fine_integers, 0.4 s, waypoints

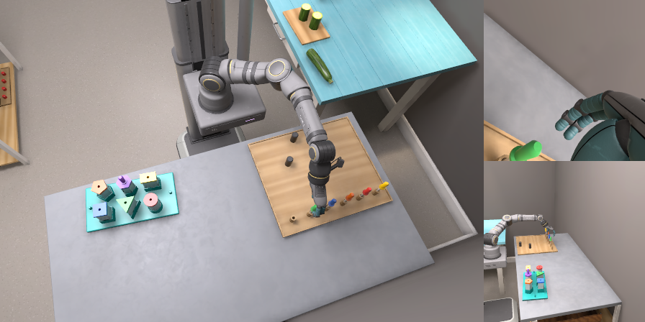R 627 179 962, 0 -1 -100, 96 -27 0, 43, tips 13 11 104, 21 67 105, 6 68 105. Base. Camera 822 -198 1988, -38 17 -91, 33 94 4
62705,17929,96219,24992,18893,-96,4333,1278,1140,10416,2051,6706,10500,576,6760,10531,0,0,0

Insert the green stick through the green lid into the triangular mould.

63313,19107,96146,24975,18922,13,4336,1287,1107,10414,2047,6712,10497,572,6767,10526,0,-3,-1
